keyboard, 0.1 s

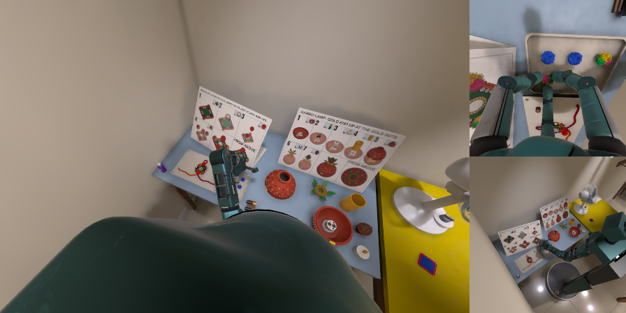R 4 713 349, 0 100 -1, -78 0 -62, 20, tips 0 -18 152, 16 9 152, -15 9 153. Base. Camera 1487, 0 84 55, 100 0 0

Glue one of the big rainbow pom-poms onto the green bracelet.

> x4 thumb 0 2 0 index -2 -1 0 middle 2 -2 0
